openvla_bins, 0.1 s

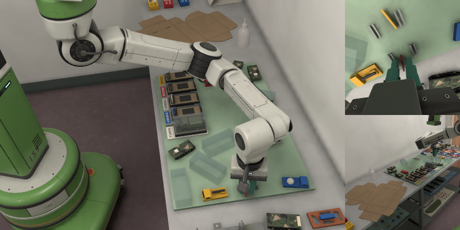R 212 209 1039, 8 70 71, 99 5 -16, 17. Base. Camera 935, -8 -70 -71

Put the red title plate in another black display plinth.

128 128 128 128 128 128 1 128 128 128
